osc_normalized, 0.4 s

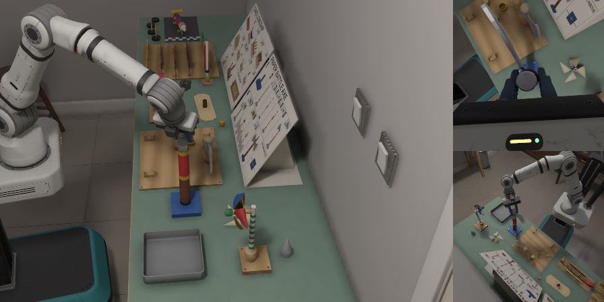R 534 -303 260, 25 39 -88, 83 -56 -1, 31. Base. Camera 309 -1521 1167, 22 76 -61, 96 -27 1

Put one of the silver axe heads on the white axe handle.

[-0.001, 0.009, -0.112, 0.000, 0.000, 0.000, 0.15, 0.000, 0.000, 0.000]
